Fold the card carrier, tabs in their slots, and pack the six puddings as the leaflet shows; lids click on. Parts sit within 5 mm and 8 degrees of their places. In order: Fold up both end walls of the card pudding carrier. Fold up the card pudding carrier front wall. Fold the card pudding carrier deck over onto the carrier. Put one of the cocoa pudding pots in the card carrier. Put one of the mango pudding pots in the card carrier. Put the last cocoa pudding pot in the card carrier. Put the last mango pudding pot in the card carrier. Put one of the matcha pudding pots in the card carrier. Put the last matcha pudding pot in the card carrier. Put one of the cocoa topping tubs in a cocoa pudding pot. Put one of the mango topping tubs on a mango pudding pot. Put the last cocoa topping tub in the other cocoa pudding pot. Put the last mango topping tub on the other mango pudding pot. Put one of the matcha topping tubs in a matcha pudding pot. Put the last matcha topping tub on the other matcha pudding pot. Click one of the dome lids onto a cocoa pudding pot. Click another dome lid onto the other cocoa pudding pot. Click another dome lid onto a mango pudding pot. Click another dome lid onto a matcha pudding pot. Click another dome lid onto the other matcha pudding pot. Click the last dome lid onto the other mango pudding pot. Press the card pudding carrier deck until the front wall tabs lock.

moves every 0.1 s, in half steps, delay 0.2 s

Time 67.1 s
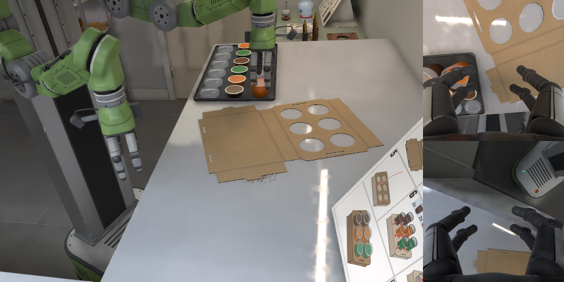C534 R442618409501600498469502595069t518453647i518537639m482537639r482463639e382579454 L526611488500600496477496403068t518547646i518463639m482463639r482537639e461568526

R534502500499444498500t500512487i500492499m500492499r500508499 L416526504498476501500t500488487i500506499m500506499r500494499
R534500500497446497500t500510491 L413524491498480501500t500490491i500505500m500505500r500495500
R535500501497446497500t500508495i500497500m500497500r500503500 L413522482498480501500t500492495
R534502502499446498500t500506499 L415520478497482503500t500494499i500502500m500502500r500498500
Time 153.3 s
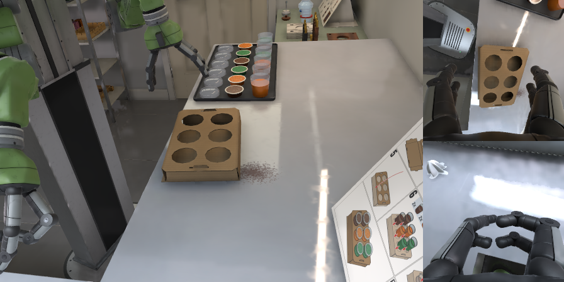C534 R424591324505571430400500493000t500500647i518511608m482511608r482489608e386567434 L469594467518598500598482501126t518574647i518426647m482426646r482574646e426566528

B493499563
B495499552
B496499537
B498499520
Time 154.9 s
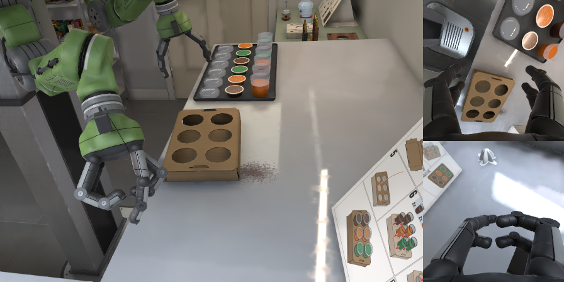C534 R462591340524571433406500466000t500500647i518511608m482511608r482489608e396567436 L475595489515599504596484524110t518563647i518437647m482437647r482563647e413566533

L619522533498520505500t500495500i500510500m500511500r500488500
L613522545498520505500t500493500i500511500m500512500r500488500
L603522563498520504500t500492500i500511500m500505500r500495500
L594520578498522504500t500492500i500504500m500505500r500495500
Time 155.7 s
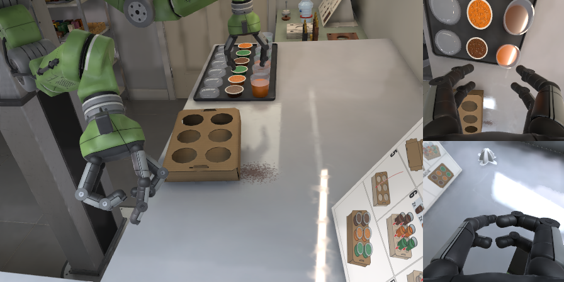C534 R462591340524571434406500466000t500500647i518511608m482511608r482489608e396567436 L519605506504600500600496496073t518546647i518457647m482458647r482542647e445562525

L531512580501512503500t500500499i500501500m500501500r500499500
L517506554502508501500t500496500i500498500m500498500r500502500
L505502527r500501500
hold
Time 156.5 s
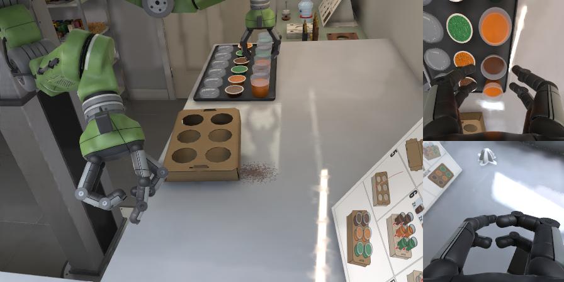C534 R462591340524571433406500466000t500500647i518511608m482511608r482489608e396567436 L531609529500600500599500483064t518540646i518460647m482460646r482540646e454559532

hold
L497498503
hold
hold
hold
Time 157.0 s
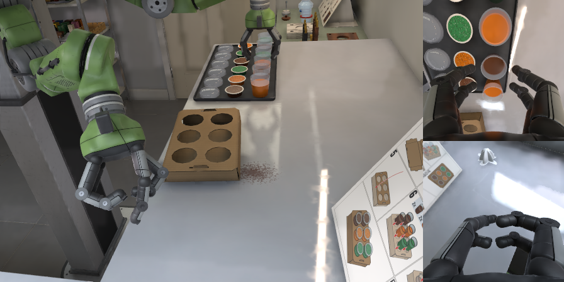C534 R462591340524571433406500466000t500500647i518511608m482511608r482489608e396567436 L531609530500600500599500483064t518540646i518460647m482460646r482540646e454559532

L499512502
L499528502
L498538504
L498540504
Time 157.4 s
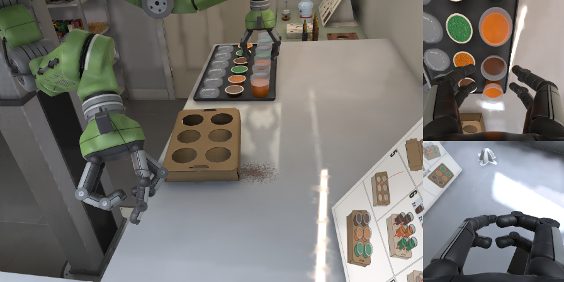C534 R462591340524571433406500466000t500500647i518511608m482511608r482489608e396567436 L531611530500600500599500484064t518540646i518460647m482460646r482540646e454559532

L498536504
L499528502
L498516499
hold
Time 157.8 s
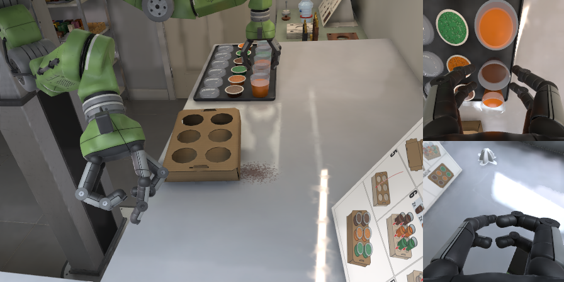C534 R462591340524571433406500466000t500500647i518511608m482511608r482489608e396567436 L531619530500600500599500483064t518540646i518460647m482460646r482540646e454561532

hold
Lt500497500i500503500m500503500r500497500
Lt500492500i500508500m500508500r500492500
Lt500488500i500512500m500512500r500488500
Lt500492500i500508500m500508500r500492500
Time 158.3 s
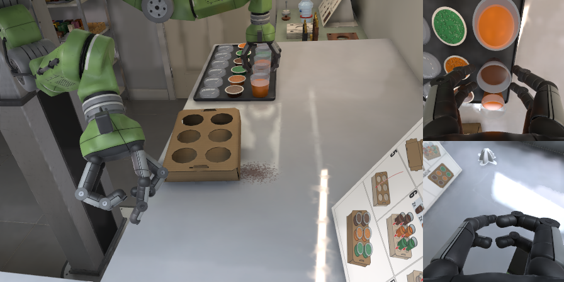C534 R462591340524571433406500466000t500500647i518511608m482511608r482489608e396567436 L531620530500600500599500484063t518540646i518460647m482460646r482540646e454562532

Lt500496499i500506499m500506499r500494499
Lt500491497i500514496m500514496r500486496
Lt500485495i500523493m500523493r500477493
Lt500484496i500523493m500523493r500477493
hold
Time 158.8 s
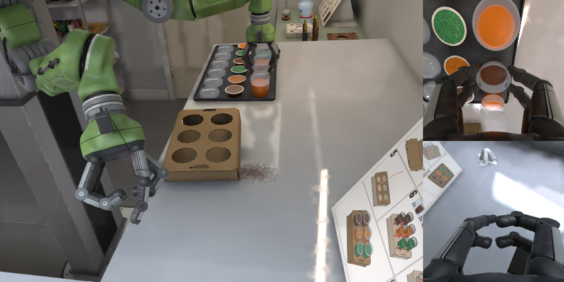C534 R462591340524571433406500466000t500500647i518511608m482511608r482489608e396567436 L531620530500600500599500484044t518530646i518470646m482470646r482530646e454562532

Lt500486496
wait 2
L499480502
L497460501
L497434501
L495420498
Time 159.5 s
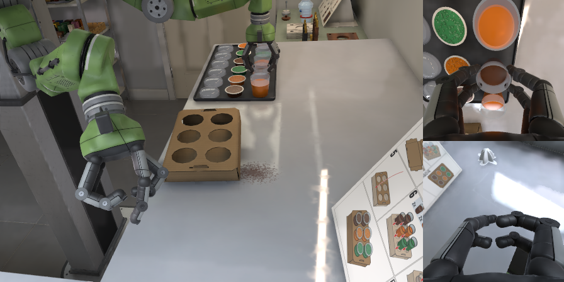C534 R462591340524571433406500466000t500500647i518511608m482511608r482489608e396567436 L531620530500600500599500483043t519529646i518470646m482470646r482530646e454562532

L487420485
L471434467
L449462439499498502500
L429488415
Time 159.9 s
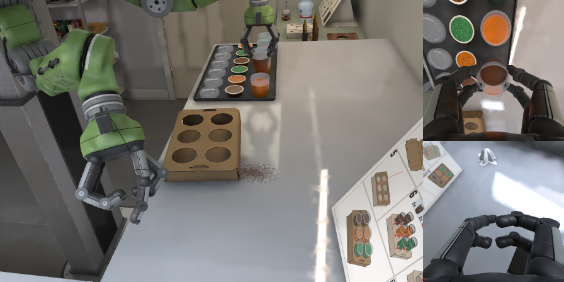C534 R462591340524571433406500466000t500500647i518511608m482511608r482489608e396567436 L530605529501600500599499484043t519529646i518470646m482470646r482530646e454558532

L418504401501496503500
L416504400
L414504399499496502500
L416504400
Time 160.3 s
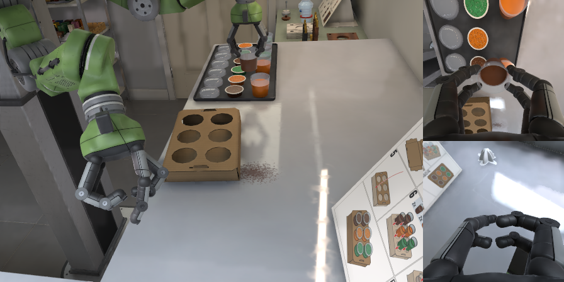C534 R462591340524571433406500466000t500500647i518511608m482511608r482489608e396567436 L517600514501600500599499485043t519529646i518470646m482470646r482530646e444559527

L416506400499496502500
L416506400499496502500
L416506400499496502500
L416504400
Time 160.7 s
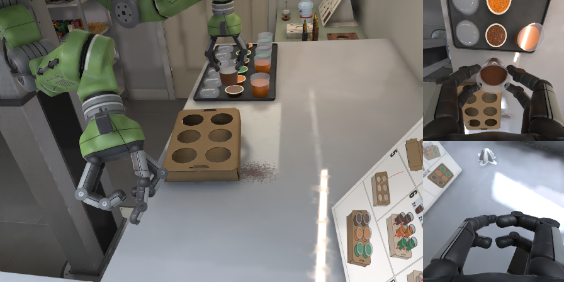C534 R462591340524571433406500466000t500500647i518511608m482511608r482489608e396567436 L501601493501600501599499488043t519529646i518470646m482470646r482530646e433562524

L417504403497498501500
L423502410497496501500
L439502430
L459502455
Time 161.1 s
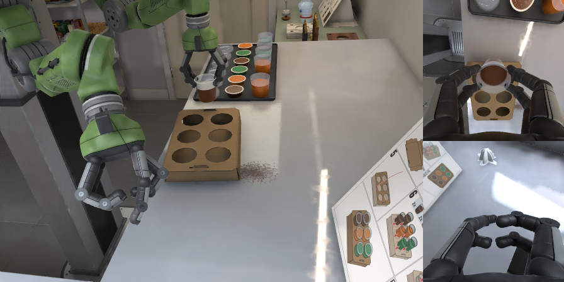C534 R462591340524571433406500466000t500500647i518511608m482511608r482489608e396567436 L484602472501600501599499490043t519529646i518470646m482470646r482530646e428564520

L481500480
L493500497
hold
hold
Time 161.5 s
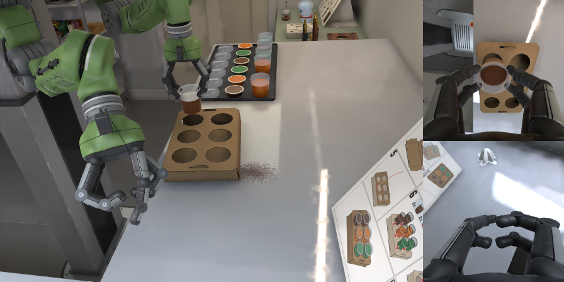C534 R462592339524571434406500466000t500500647i518511608m482511608r482489608e396567436 L475603461501600500600499491043t519529646i518470646m482470646r482530646e427565517

L497514501
L499530502e497510503
L499548502e493512510
Re500500500 L499556502e494520508
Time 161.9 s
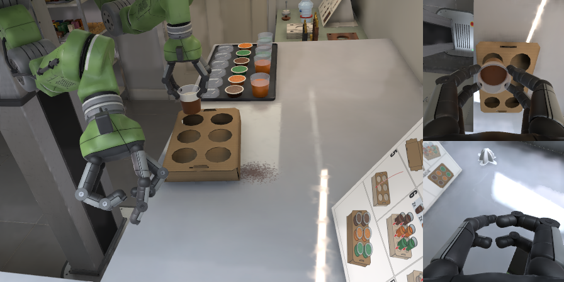C534 R462591340524571433406500466000t500500647i518511608m482511608r482489608e396567436 L475604461500600500600500491043t519529646i518470646m482470646r482530646e427566517

L497558503
L498548504
L497534503
L497522501t499489497i501517496m501516496r501483496
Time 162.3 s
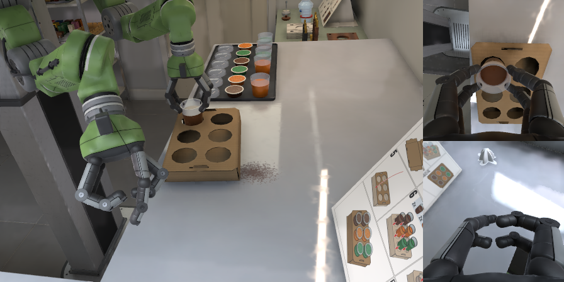C534 R462592340524571434406500466000t500500647i518511608m482511608r482489608e396567436 L475615461500600500600500491043t519529646i518470646m482470646r482530646e426570518

Lt500496499i500506499m500506499r500494499
L499502502t500501500i500499500m500499500r500501500
Lt500501500i500499500m500499500r500501500
Lt500502500i500498500m500498500r500501500
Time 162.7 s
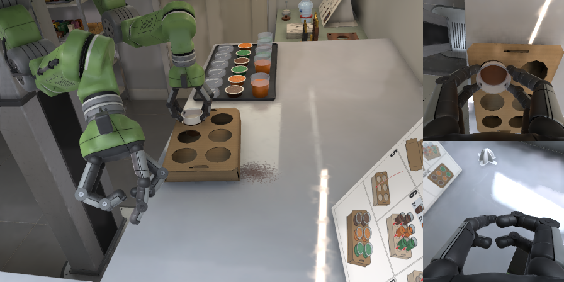C534 R462591340524571434406500466000t500500647i518511608m482511608r482489608e396567436 L475621461500600500600500491044t519530646i518470646m482470646r482530646e425572519

Lt500502500i500498500m500498500r500502500
Lt500506500i500494500m500495500r500506500
Lt500507500i500493500m500493500r500508500
Lt500505500i500495500r500506500
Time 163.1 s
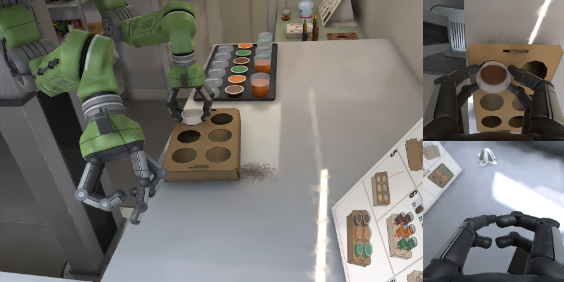C534 R462591340524571434406500466000t500500647i518511608m482511608r482489608e396567436 L475621461500600500600500491049t519533646i518467646m482467646r482532646e425572519

Lr500503500
hold
Lt499500501m500500501
hold
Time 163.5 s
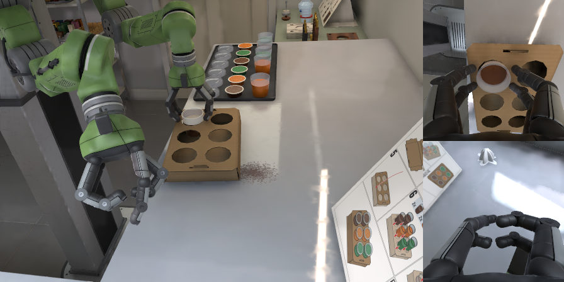C534 R462591340524571434406500466000t500500647i518511608m482511608r482489608e396567436 L475621461500600500600500491061t519539646i518462646m482461646r482539646e425572519

hold
L497482503
L500466504t500501500i500498501m500499500r500501501
L510456511
L526458525i500499500r500501500
L550472549500502500500
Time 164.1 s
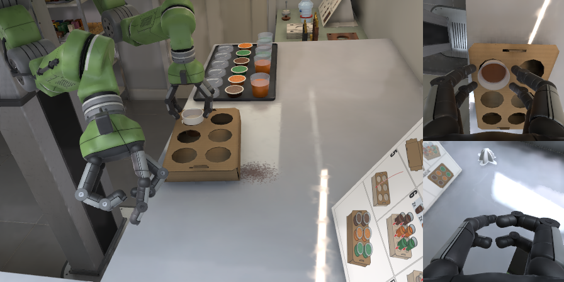C534 R462591340524571434406500466000t500500647i518511608m482511608r482489608e396567436 L475619461500600500600500491061t518539647i518462646m482461647r482539646e425571519

L573486571500504500500
L585494583502504501500
L591494586502504501500
L591494586501504498500
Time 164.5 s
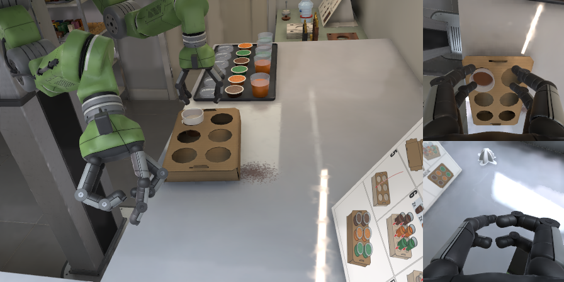C534 R462592339524571434406500466000t500500647i518511608m482511608r482489608e396567436 L485612470500600499599500490063t518539647i518460647m482460647r482540646e428568520

L590494587501504498500
L590492587501504498500
L591492586501504498500
L585494583501504498500
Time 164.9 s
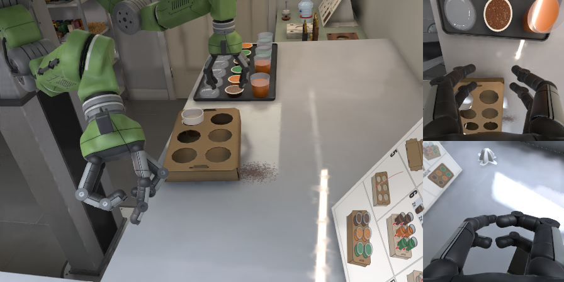C534 R462591340524571434406500466000t500500647i518511608m482511608r482489608e396567436 L504611488499600499599501487063t518539647i518460646m482460647r482540646e437566521

L579494578
L561494559501502498500
L540496538
L518496517
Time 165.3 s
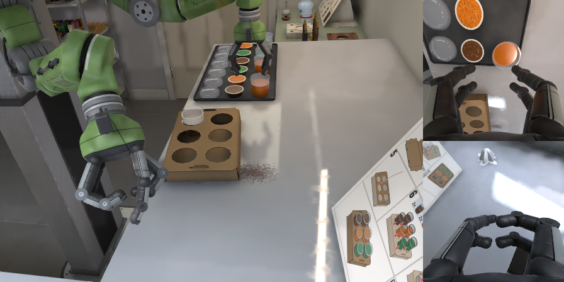C534 R462591340524571434406500466000t500500647i518511608m482511608r482489608e396567436 L522610505499600499599501484063t518539647i518460646m482460647r482540646e449562524

L504498506
hold
hold
L498512499
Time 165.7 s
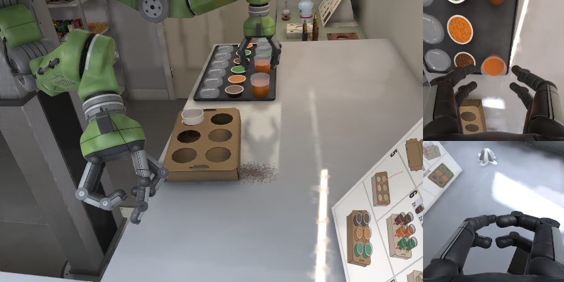C534 R462591340524571433406500466000t500500647i518511608m482511608r482489608e396567436 L528609510499600499599500484063t518539647i518460646m482460647r482540646e453560525

L498528499
L498538499
L498540499
L497536501
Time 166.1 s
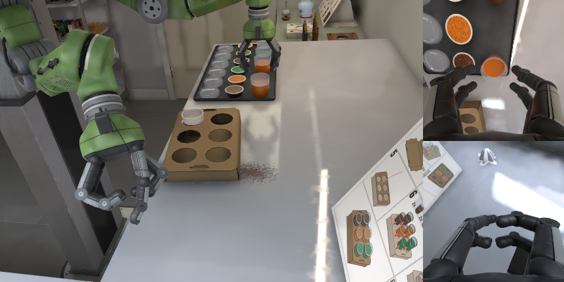C534 R462591340524571433406500466000t500500647i518511608m482511608r482489608e396567436 L527611510500600500599500484063t518539647i518460646m482460647r482540646e453561525

L497528501
L497514501
L497504501
hold
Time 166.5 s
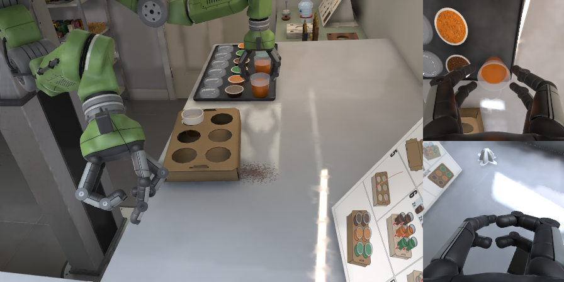C534 R462591340524571433406500466000t500500647i518511608m482511608r482489608e396567436 L527620510500600500599500484063t518539647i518460646m482460647r482540646e452563525

Lt500497500i500503500m500503500r500497500
Lt500491500i500508500m500508500r500492500
Lt500488500i500512500m500512500r500488500
Lt500490500i500511500m500511500r500488500
Lt500497499i500505499m500505499r500495499
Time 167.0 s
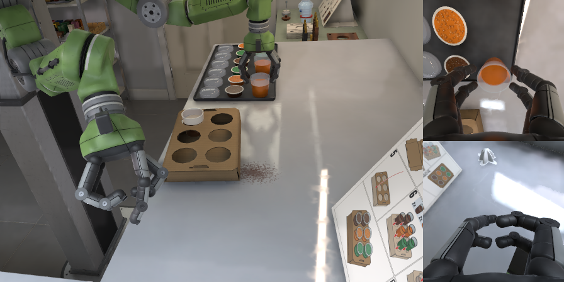C534 R462591340524571433406500466000t500500647i518511608m482511608r482489608e396567436 L527620510500600500599500484060t518538647i518461646m482461647r482539646e452564525

Lt500492497i500512497m500513496r500489497
Lt500485495i500522493m500522493r500479494
Lt500484495i500522493m500522493r500478493
Li500521494r500479494
hold
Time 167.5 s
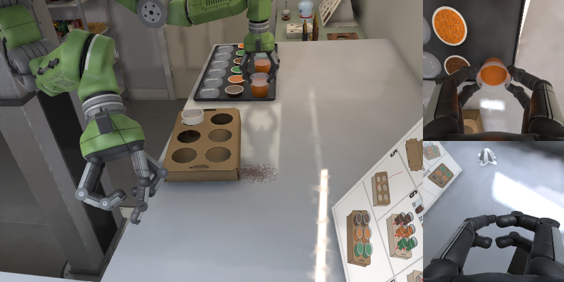C534 R462591340524571433406500466000t500500647i518511608m482511608r482489608e396567436 L527620510500600500599500484043t518530646i518470646m482470646r482530646e452564525

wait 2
L499482502
L499460502
L499434502
L495420498
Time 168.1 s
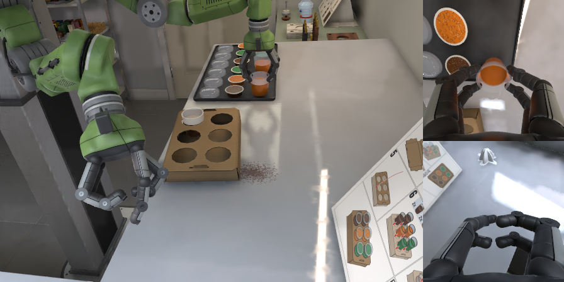C534 R462591340524571433406500466000t500500647i518511608m482511608r482489608e396567436 L528618510500600500599500484043t519530646i518470646m482470646r482530646e452563525

L485420484
L473434468
L451464440
L431490416502498501500
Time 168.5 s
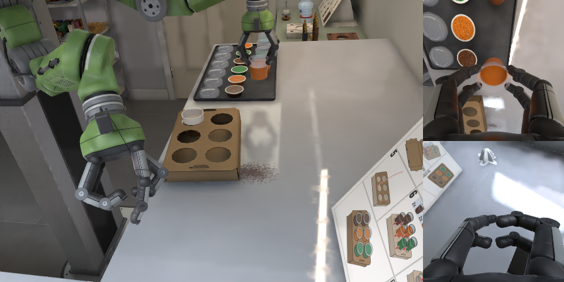C534 R462591340524571433406500466000t500500647i518511608m482511608r482489608e396567436 L526603508501600499599499484043t519530646i518470646m482470646r482530646e452559525

L419502403502496501500
L418504401499496502500
L419504399499496502500
L418504401499496502500
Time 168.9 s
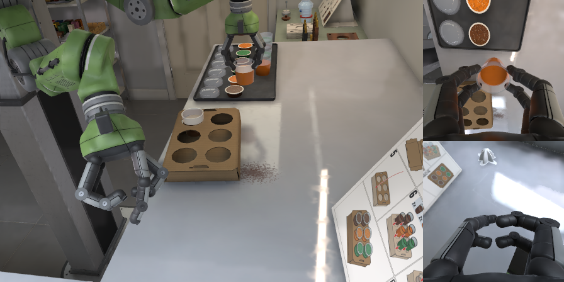C534 R462591340524571433406500466000t500500647i518511608m482511608r482489608e396567436 L512600491501600501599499485043t519530646i518470646m482470646r482530646e445560520

L420504402
L420506402499496502500
L420504402
L420502402497496501500
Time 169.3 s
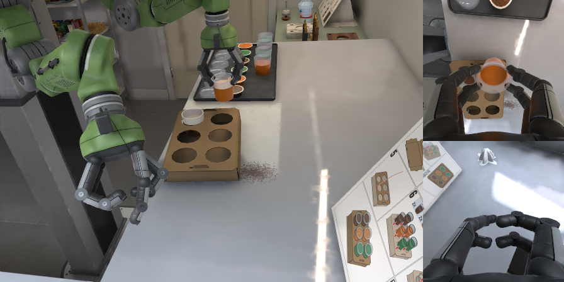C534 R462591340524571433406500466000t500500647i518511608m482511608r482489608e396567436 L496602470501600501599500488043t519530646i518470646m482470646r482530646e438562515

L421502404
L426502411497496501500
L443502432
L463500457
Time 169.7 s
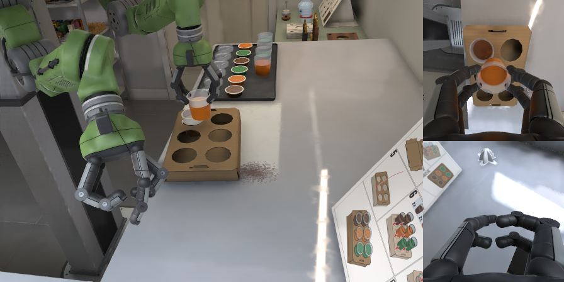C534 R462591340524571433406500466000t500500647i518511608m482511608r482489608e396567436 L480603449501600501600499490043t519530646i518470646m482470646r482530646e434563508

L482500481
hold
hold
hold
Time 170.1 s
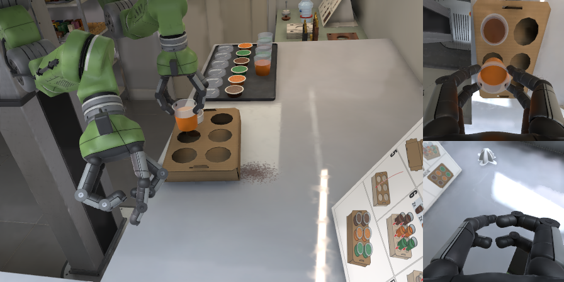C534 R462592339524571434406500466000t500500647i518511608m482511608r482489608e396567436 L473603441500600500600500491043t519530646i518470646m482470646r482530646e433563503

hold
hold
L498514504
L498530504
L498548504
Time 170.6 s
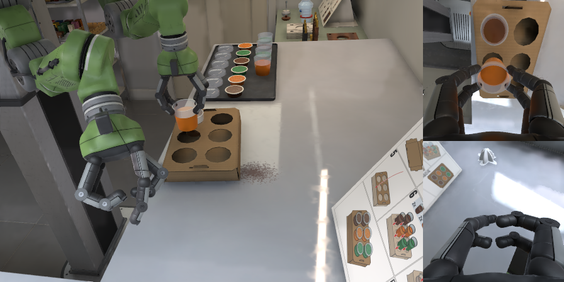C534 R462591340524571434406500466000t500500647i518511608m482511608r482489608e396567436 L473603441500600500600500491043t519530646i518470646m482470646r482530646e433563503

L498554504
L498556504
L498548504
L497534501
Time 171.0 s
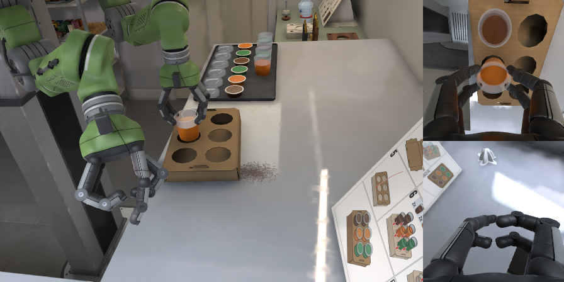C534 R462591340524571434406500466000t500500647i518511608m482511608r482489608e396567436 L473612441500600500600500491043t519530646i518470646m482470646r482530646e432567504

L497520501t500489497i501516496m501516496r501484496
L498510504t500496499i500505499m500506499r500495499
Lt500501500i500499500m500499500r500501500
Lt500501500i500499500m500499500r500501500
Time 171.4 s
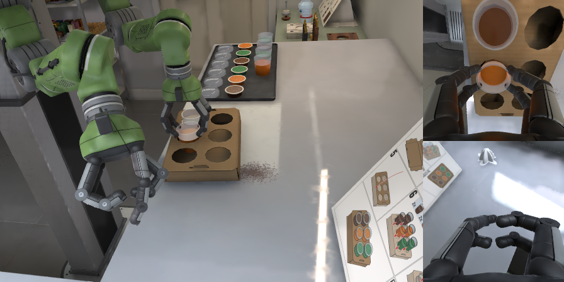C534 R462591340524571434406500466000t500500647i518511608m482511608r482489608e396567436 L473620441500600500600500491043t519530646i518470646m482470646r482530646e432569505

Lt500502500i500499500m500498500r500501500
Lt500502500i500498500m500498500r500502500
Lt500506500i500494500m500495500r500506500
Lt500507500i500492500m500493500r500508500
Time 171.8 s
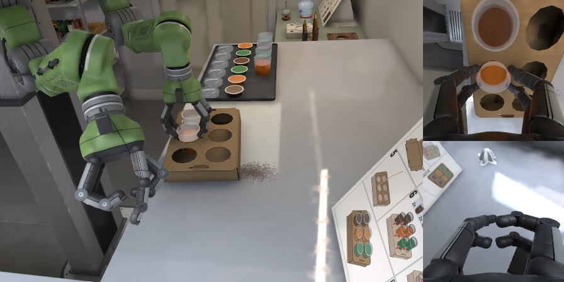C534 R462591340524571434406500466000t500500647i518511608m482511608r482489608e396567436 L473621441500600500600500491047t519532646i518468646m482468646r482532646e431570505

Lt500505500i500494500m500495500r500506500
hold
hold
Li500500501r500500501
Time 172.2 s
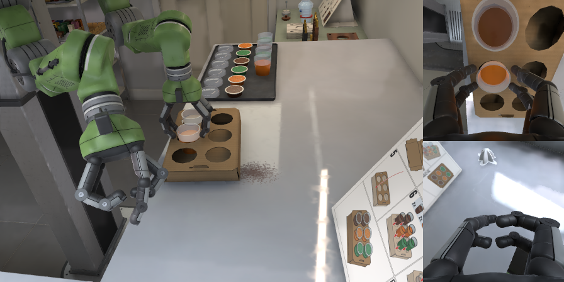C534 R462591340524571434406500466000t500500647i518511608m482511608r482489608e396567436 L473621441500600500600500491061t519538646i518462646m482462646r482539646e431570505

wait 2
L497482501
L500464504t500501501i500499500m500498501r500501500
L506456516
L515462535t500501500m500499500
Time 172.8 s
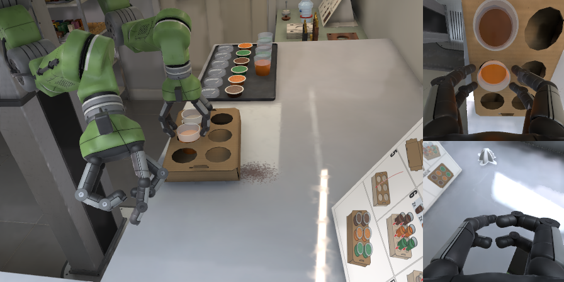C534 R462592340524571434406500466000t500500647i518511608m482511608r482489608e396567436 L473618441500600500600500491062t519539646i518461647m482462646r482539647e431569505

L528476568
L542488596502502501500
L549496613
L550498616
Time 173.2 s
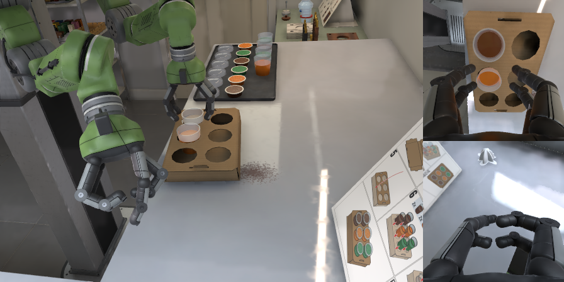C534 R462592339524571434406500466000t500500647i518511608m482511608r482489608e396567436 L478612451500600499600500491063t519540646i518460647m482460646r482540647e431568509

L551498618501502498500
L551498618
L551498618503502499500
L552498616
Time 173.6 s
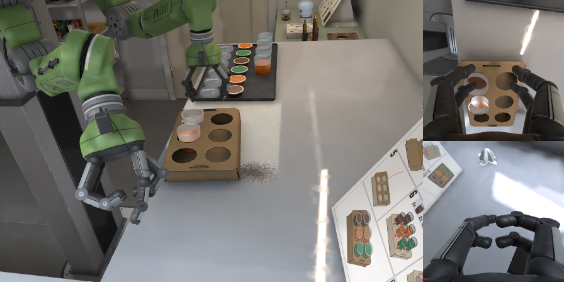C534 R462591340524571434406500466000t500500647i518511608m482511608r482489608e396567436 L488611474500600499599500490064t519540646i518460647m482460646r482540647e430569519

L552498616502502501500
L551498618
L551498618503502499500
L551498618
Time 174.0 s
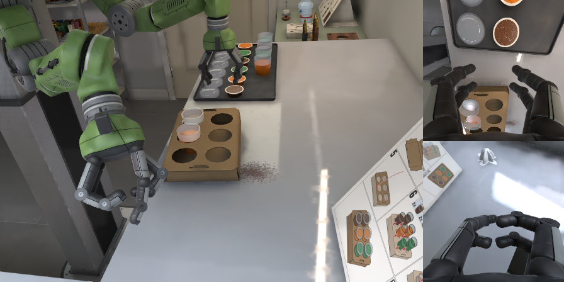C534 R462591340524571434406500466000t500500647i518511608m482511608r482489608e396567436 L499611498499600499599501488064t519540646i518460647m482460646r482540647e430568526

L554496617501502498500
L552496616501502498500
L551496618503502499500
L551498618503502499500
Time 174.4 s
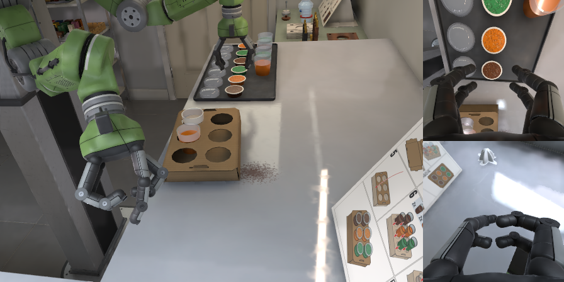C534 R462591340524571434406500466000t500500647i518511608m482511608r482489608e396567436 L509611519499600499599500487064t519540646i518460647m482460646r482540647e435567530

L553498619
L551496618501502498500
L550496616
L552496616503502497500
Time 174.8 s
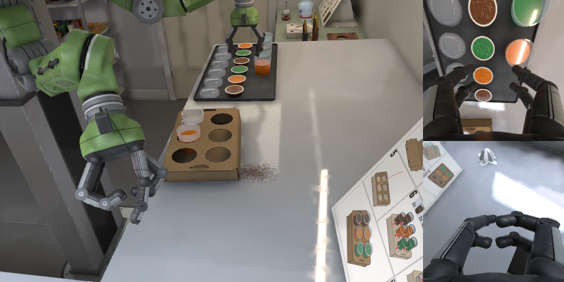C534 R462591340524571434406500466000t500500647i518511608m482511608r482489608e396567436 L520610543499600499599501486064t519540646i518460647m482460646r482540647e445563536

L552496616503502497500
L552494616
L549494613501502498500
L547496605
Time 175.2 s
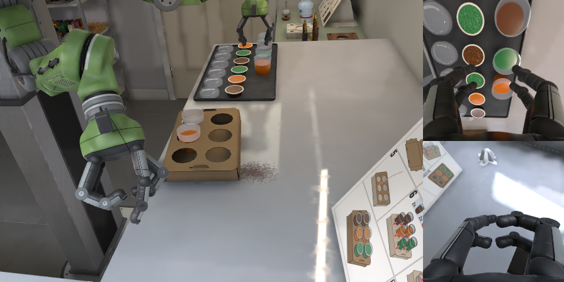C534 R462591340524571434406500466000t500500647i518511608m482511608r482489608e396567436 L532610570499600499599500485064t519540646i518460647m482460646r482540647e457558546

L533496581
L522496554
L509496524
hold
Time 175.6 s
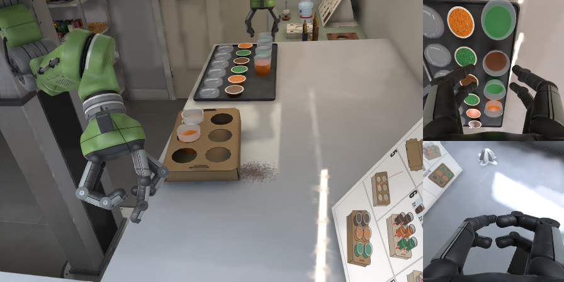C534 R462591340524571433406500466000t500500647i518511608m482511608r482489608e396567436 L540609589499600499599501484064t519540646i518460647m482460646r482540647e469548557

hold
hold
hold
hold
